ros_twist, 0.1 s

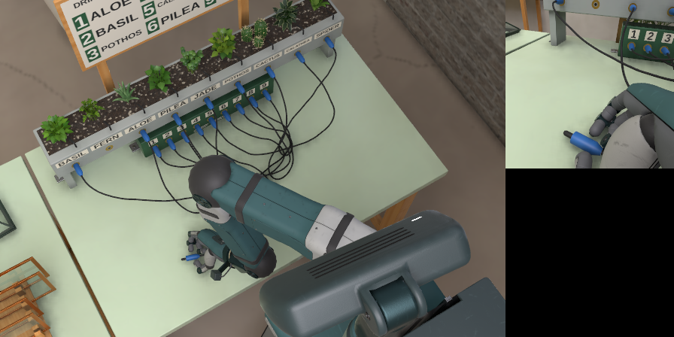R 403 241 -3, 9 59 -80, 99 -13 2, 13, tips 18 28 106, 17 67 107, 6 44 74. Base. Camera -135 363 1684, 36 -20 -91, -50 -87 -1

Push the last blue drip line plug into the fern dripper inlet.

twist: {linear: {x: 0.000, y: 0.000, z: 0.000}, angular: {x: 0.00, y: 0.00, z: 0.00}}
gripper: {position: 0.013}
thumb: {thumb_x: 0.000, thumb_y: 0.000, thumb_z: 0.000}
index: {index_x: 0.000, index_y: 0.000, index_z: 0.000}
middle: {middle_x: 0.000, middle_y: 0.000, middle_z: 0.000}
cmd_vel: {linear: {x: 0.000, y: 0.000}, angular: {z: 0.00}}
